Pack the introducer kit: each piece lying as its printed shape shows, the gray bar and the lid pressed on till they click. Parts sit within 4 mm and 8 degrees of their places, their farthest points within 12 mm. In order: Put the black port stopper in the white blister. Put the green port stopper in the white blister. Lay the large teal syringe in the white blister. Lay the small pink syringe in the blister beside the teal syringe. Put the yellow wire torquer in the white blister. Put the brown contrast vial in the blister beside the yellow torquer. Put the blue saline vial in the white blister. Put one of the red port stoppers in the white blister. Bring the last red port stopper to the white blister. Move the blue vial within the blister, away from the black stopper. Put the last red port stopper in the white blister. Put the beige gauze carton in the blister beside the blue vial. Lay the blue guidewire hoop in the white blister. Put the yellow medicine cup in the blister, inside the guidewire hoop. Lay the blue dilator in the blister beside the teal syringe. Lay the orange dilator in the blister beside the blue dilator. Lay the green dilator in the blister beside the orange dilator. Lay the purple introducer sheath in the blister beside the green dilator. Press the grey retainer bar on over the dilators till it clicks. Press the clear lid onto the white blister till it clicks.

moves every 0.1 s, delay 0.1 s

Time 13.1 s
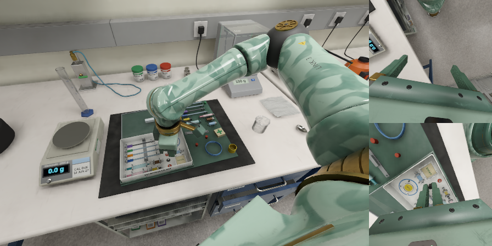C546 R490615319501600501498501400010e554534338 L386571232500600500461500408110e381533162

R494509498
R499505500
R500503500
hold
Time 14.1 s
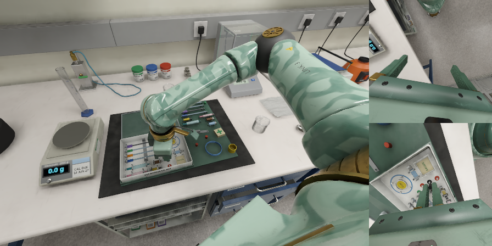C546 R488619319501600501499501400010e551537338 L386571232500600500461500408110e381533162

R502509501
R501506500
R500503500
R500502500
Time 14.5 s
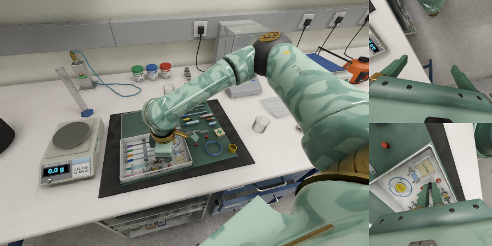C546 R488622319501600501499501400010e551539338 L386571232500600500461500408110e381533162

hold
hold
hold
R500500500499500500504
hold
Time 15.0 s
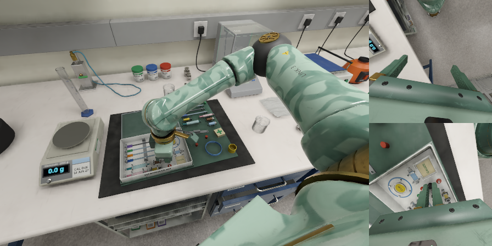C546 R488622319501600501500501400010e551539338 L386571232500600500461500408110e381533162

R501500499500500500500
hold
R500496500
R500489501
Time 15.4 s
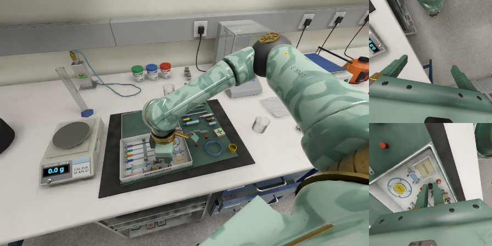C546 R489622319501600500499500400014e551539338 L386571232500600500461500408110e381533162

R504484507
R510482518500498500500
R517484530500497500500
R521489540500496500500
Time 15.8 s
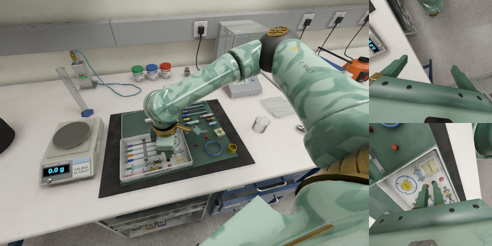C546 R491615325501600500501500400014e559535338 L386571232500600500461500408110e381533162

R523493545500496500505
R524495546500496500500
R525496546500496500500
R524498545501496500500
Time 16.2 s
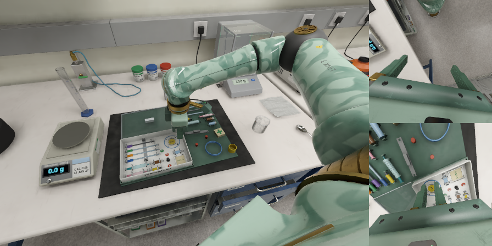C546 R502613344501600499507499400019e571536336 L386571232500600500461500408110e381533162

R524499545501495500500
R524500545500495500500
R524500546500496500500
R524501546501496499500
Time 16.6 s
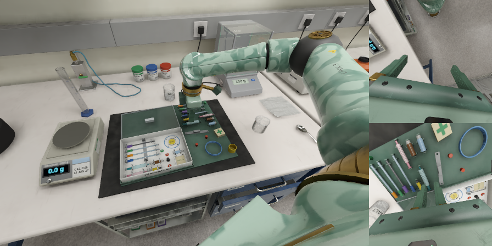C546 R512612364500600499514499401019e575539335 L386571232500600500461500408110e381533162

R523502545501495500500e496503501
R523502545501495500500
R523503544501496500500
R522505542501496500500
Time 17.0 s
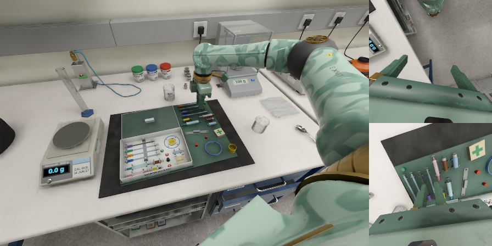C546 R523613384501600499521499402019e572541336 L386571233500600500461500408110e381533162

R517507535501497500500
R511509524501498500500
R506508513
R502505505
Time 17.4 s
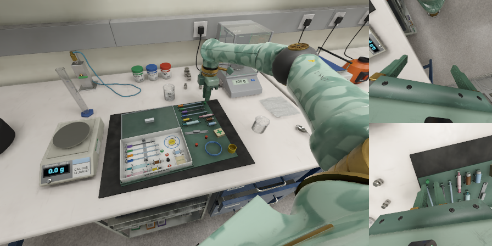C546 R530617397500600499525499403019e566546337 L386571233500600500461500408110e381533162

R499503501
hold
hold
hold
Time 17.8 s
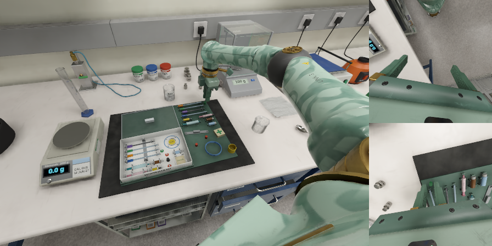C546 R530618398500600500525500403019e565546337 L386571233500600500461500408110e381533162

hold
R501505499500499500500
R501511500
R501511500
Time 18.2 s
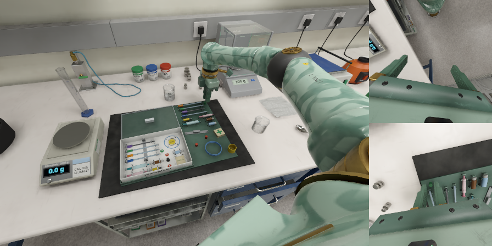C546 R530620398501600500526499403019e565547337 L386571233500600500461500408110e381533162

R500507500
R500505500501500499500
R500503500
R500501499500500500500
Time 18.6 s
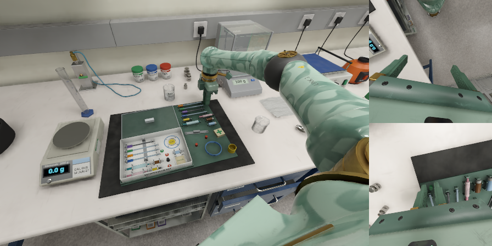C546 R530623398502600500526500403019e564549337 L386571233500600500461500408110e381533162

hold
hold
R500499500500500500489
hold
hold
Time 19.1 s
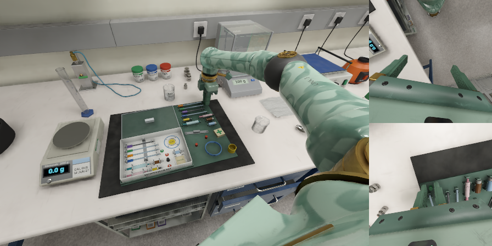C546 R530623398501600500526500403009e564549337 L386571233500600500461500408110e381533162

hold
R500498500500500500497
R500492499500500500504
R499485497
R493480487
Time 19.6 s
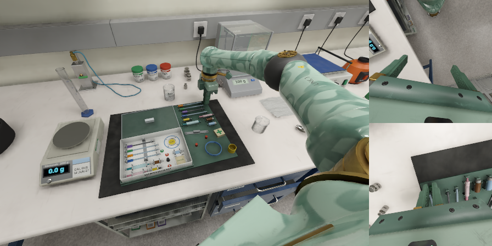C546 R530621397501600500526500403010e565547337 L386571233500600500461500408110e381533162

R485480475e516483499
R477484464e515483498
R472489457
R470493454
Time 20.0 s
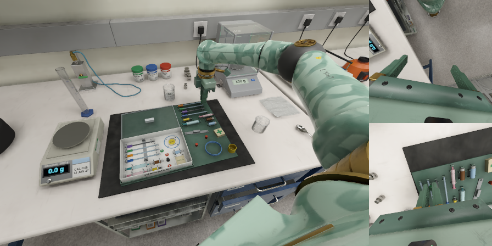C546 R522613386501600501526500403010e572540336 L386571232500600500461500408110e381533162

R470496452
R469498452
R469500453
R469500453e485493503
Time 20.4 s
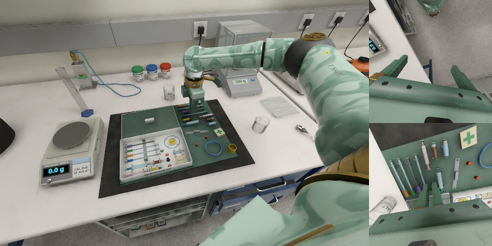C546 R510612368501600501526500403010e572539336 L386571232500600500461500408110e381533162

R469500453
R470500452
R470501452
R471503455
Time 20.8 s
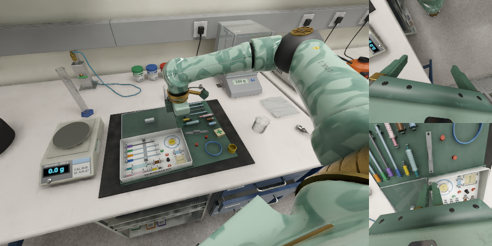C546 R495612345501600500526500403010e561536338 L386571232500600500461500408110e381533162

R473506459
R480510470
R488511481
R495508491
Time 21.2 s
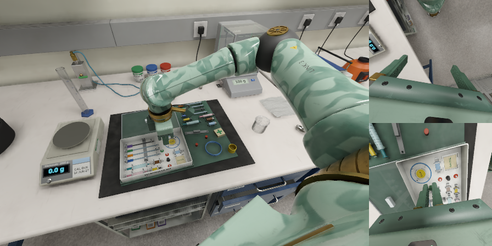C546 R485615331502600500526500403010e552537338 L386571232500600500461500408110e381533162

R499505498
R500503500
hold
R501500500
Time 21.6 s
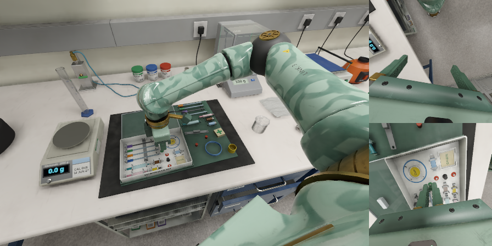C546 R484618329501600500526500403010e550538338 L386571232500600500461500408110e381533162

R501500500
hold
hold
R499505501501500500500
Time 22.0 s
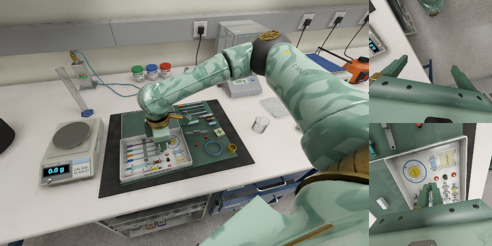C546 R484618329501600500526500403010e550538338 L386571232500600500461500408110e381533162

R497509501
R498509501
R500507500500500501500
R500504500
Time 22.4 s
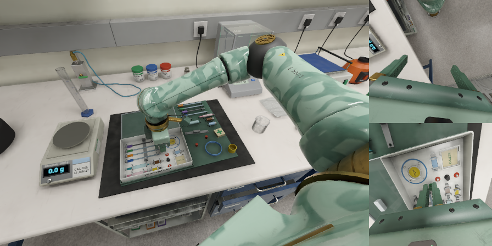C546 R483622329501600501526500403010e549541338 L386571232500600500461500408110e381533162

R500503500
hold
hold
hold
R500500500500500500510
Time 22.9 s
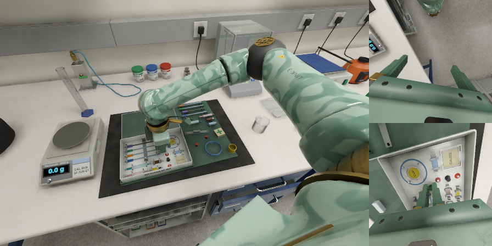C546 R483622330501600501526501403010e549541338 L386571232500600500461500408110e381533162

R500500500500500500504
hold
R501499499
hold
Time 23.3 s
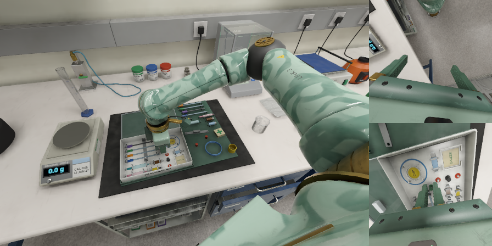C546 R483623330501600501526501403014e549542338 L386571232500600500461500408110e381533162

hold
hold
R500493500
R502486502500500499500
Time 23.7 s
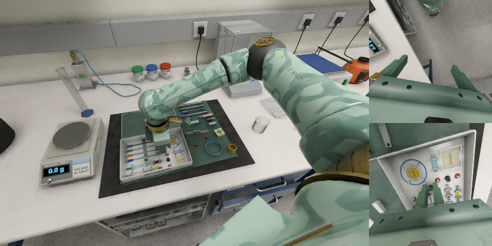C546 R483621329501600501526500403014e550541338 L386571232500600500461500408110e381533162

R510481511501500496500
R519481521502500492506
R527486532503500489500
R533491539504500486500
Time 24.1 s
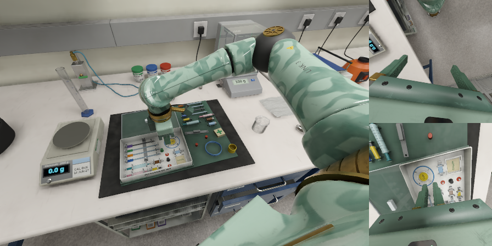C546 R489615336508600503526500403020e551536338 L386571232500600500461500408110e381533162

R536495541504500485500
R536497541504500485500
R534499539504500486500
R531501536505500487500
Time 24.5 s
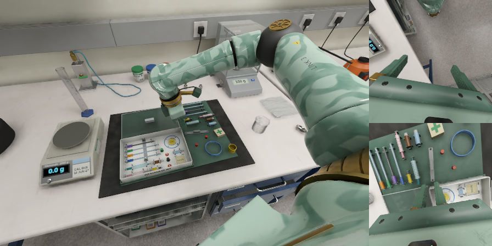C546 R506613355532595508526499403020e554533338 L386571232500600500461500408110e381533162

R523504527504500490500
R515507517502500493500
R507507508
R502505502501500499500
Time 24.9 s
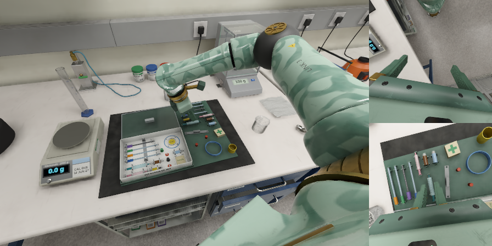C546 R513615364542590511526500403020e553535338 L386571232500600500461500408110e381533162

hold
hold
R500500500
hold
hold
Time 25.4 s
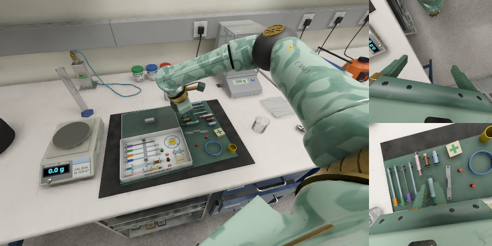C546 R513616364542590511526500403020e552535338 L386571232500600500461500408110e381533162

hold
R501506499
R502512500e497504500
R501513500
R500509500
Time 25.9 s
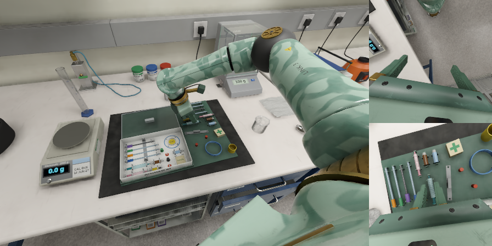C546 R513619364542590511526500403020e551537338 L386571233500600500461500408110e381533162

R500506499
R500504500
hold
hold
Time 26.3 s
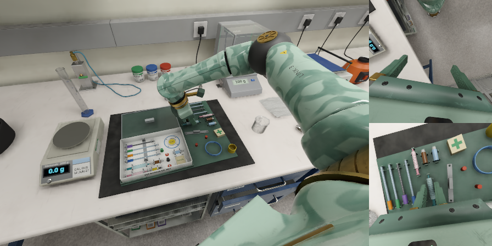C546 R513622364542590511526500403020e551539338 L386571233500600500461500408110e381533162

R501499499500500500489
hold
hold
R500500500
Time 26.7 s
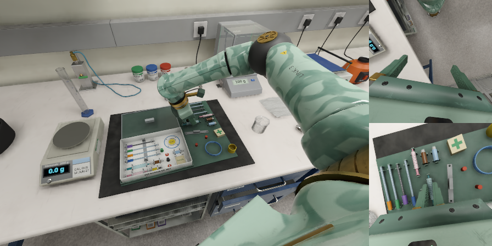C546 R514622364542590511526500403012e551538338 L386571233500600500461500408110e381533162

R500499500
R500492500
R498483498
R490476489
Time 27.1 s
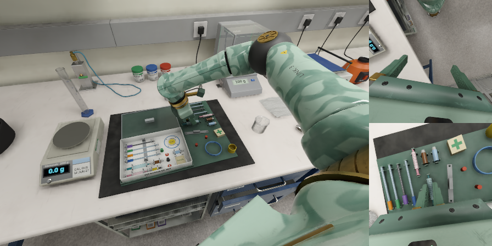C546 R513620364542590511526500403012e552536338 L386571233500600500461500408110e381533162

R481474478
R472479469
R466486463
R463492460
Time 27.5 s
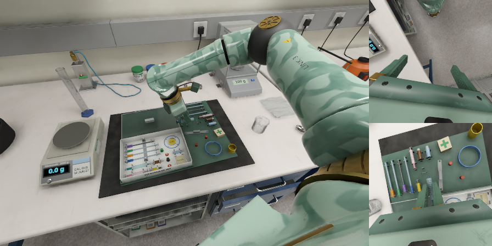C546 R506611356542590512526501403012e547531338 L386571233500600500461500408110e381533162

R462496459
R463498459
R463499460
R463501460499499500500
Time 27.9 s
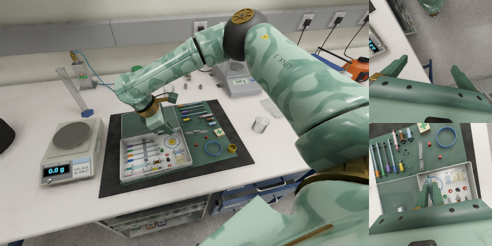C546 R487609337542590512526501403012e526527332 L386571233500600500461500408110e381533162

R463504460
R465507462
R469510465
R478513475
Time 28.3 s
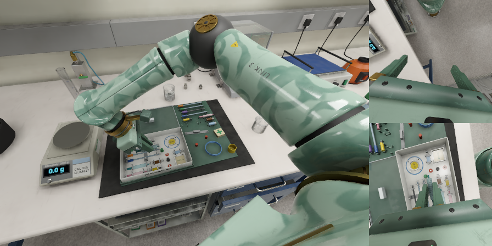C546 R471611320542590512526500404012e509530324 L386571233500600500461500408110e381533162

R487514486500500501500
R495510494
R499506498
hold
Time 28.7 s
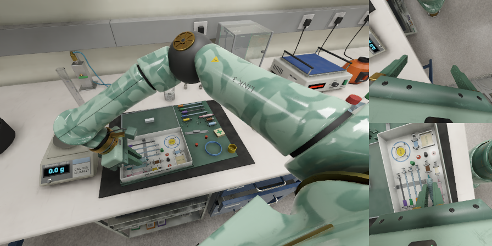C546 R466616314542590512526501403012e505534321 L386571233500600500461500408110e381533162

R501501500
hold
hold
hold
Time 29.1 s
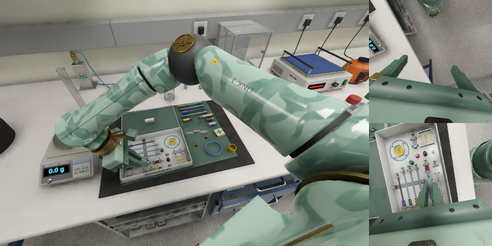C546 R466617314542590512526501404012e505534322 L386571233500600500461500408110e381533162

hold
hold
R501499500
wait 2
R500499500
hold
R500500500
R500505500
R499510500500501500500
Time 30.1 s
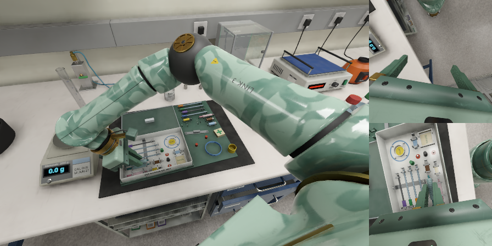C546 R466617315542590512526501404012e505535322 L386571233500600500461500408110e381533162

R499509500
R500507500
R500504500
R500503500
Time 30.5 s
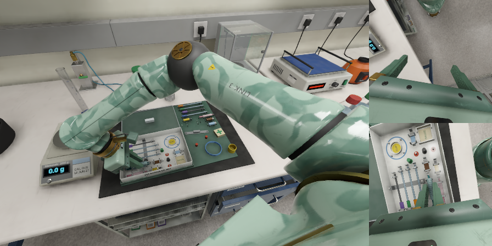C546 R465621315542590512525501403012e505537321 L386571233500600500461500408110e381533162

hold
hold
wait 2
R500500500500500500510
R500500500500500500506
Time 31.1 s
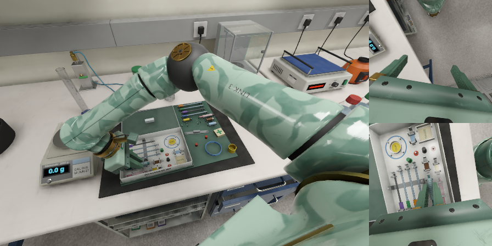C546 R465621315542590512525501403022e504538321 L386571233500600500461500408110e381533162

hold
R501500499
R501496499
R501489500
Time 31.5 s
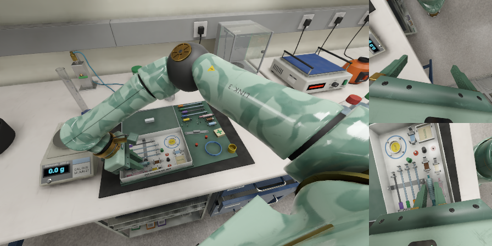C546 R465621315542590512526501403018e505537321 L386571233500600500461500408110e381533162

R505483505
R513480512
R523483521
R532487531
